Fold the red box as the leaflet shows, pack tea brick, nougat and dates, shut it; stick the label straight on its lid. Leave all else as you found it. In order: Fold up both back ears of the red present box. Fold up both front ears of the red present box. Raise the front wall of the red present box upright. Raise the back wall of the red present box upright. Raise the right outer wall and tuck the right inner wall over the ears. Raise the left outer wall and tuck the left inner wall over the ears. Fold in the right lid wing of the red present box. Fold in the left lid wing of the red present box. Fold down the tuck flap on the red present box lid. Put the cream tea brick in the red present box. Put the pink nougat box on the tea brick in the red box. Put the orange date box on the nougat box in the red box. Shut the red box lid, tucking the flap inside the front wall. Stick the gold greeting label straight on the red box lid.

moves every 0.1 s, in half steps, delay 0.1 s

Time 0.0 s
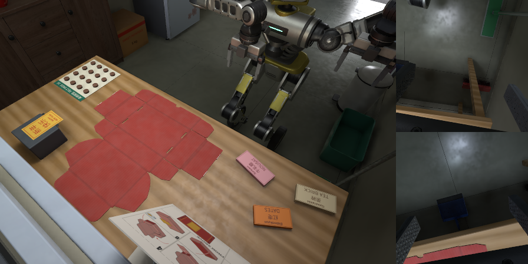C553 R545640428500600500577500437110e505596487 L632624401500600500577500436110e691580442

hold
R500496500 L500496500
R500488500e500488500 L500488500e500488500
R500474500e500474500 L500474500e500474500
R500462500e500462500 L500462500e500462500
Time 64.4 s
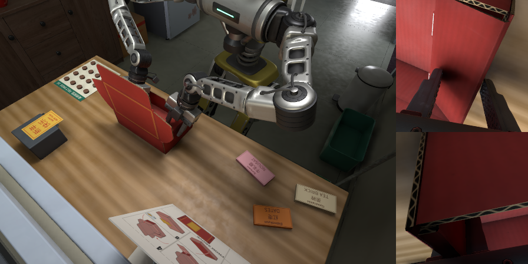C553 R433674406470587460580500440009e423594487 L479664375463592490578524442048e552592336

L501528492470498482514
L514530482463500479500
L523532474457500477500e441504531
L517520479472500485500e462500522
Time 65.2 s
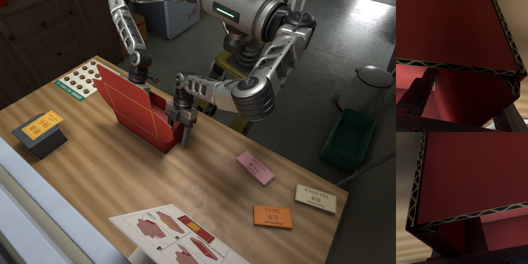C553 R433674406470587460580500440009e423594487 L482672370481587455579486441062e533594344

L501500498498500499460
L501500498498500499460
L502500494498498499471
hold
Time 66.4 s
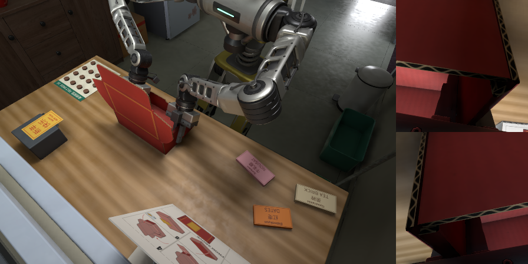C553 R434674406470587460580500440009e423594487 L482673370475587458579493439012e536595342

L498536499
hold
L500536500493498495506
hold
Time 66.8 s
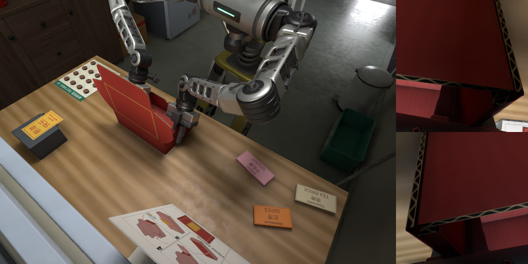C553 R434674406470586460580500440009e423594486 L482673370474586456579493440013e536595343

hold
L498532499494500498506
hold
L498532499494500498509
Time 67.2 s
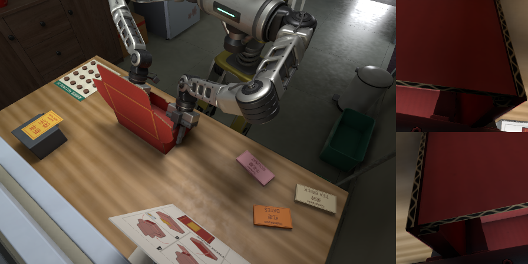C553 R434674406470586460580500440009e423594487 L482674370475586456580492440013e535596343

L498538499
L496538499496500500509
L496538499
L497536497
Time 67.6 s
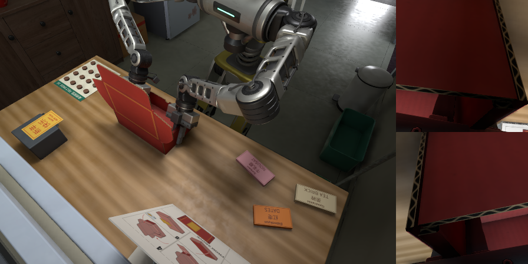C553 R434674406470586460580500440009e423594486 L482674370476587457579492440015e536596343

hold
hold
hold
hold
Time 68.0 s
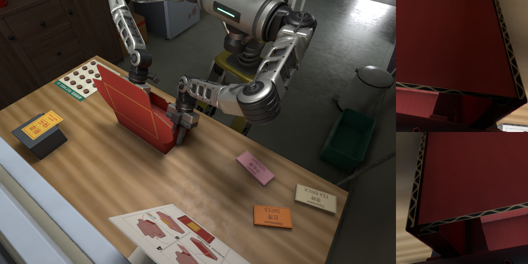C553 R434674406470586460580500440009e423594486 L482675370476587458579493440014e536596342

hold
hold
hold
hold
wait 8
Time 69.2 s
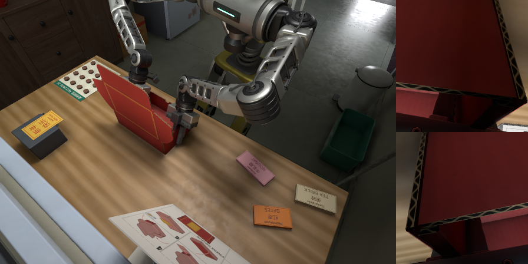C553 R434674406470586460580500440009e423594486 L482675370476587458579493439014e536596342

hold
hold
hold
hold
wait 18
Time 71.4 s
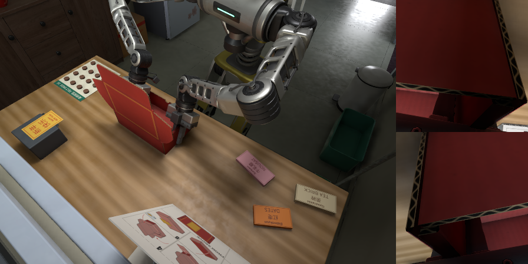C553 R434674406470586460580500440009e423594487 L482675370476587458579493439014e536596342

hold
hold
hold
hold
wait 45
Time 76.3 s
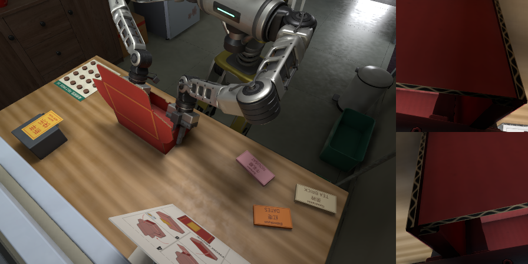C553 R433674406470586460580500440009e423594487 L482675370476587458579493439014e536596342

L494518498496498509490
R498510499497500503510 L492506499502498516500e511500494
R498506499497500501506 L492502499499502515488e505500498
R498494499497500501512
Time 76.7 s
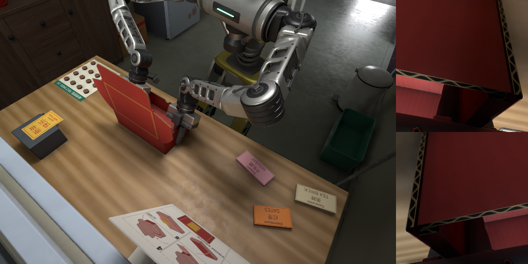C553 R434674406470586460580500440019e423594487 L482674370471588462580500440009e538595341

R500466500
R501440503
R502436505
R500444504
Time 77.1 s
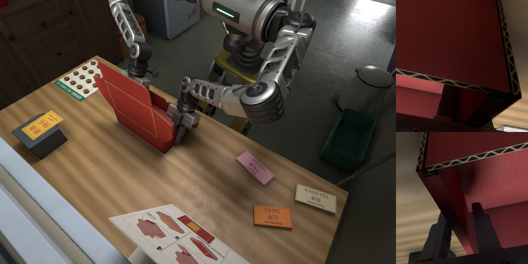C553 R434665407469586459580500440026e423590489 L481674370470587460580500440009e538595341

R497450503 L497508497497500503500
R490454505499504497474
R476460508501518481500
R465466508502532462500
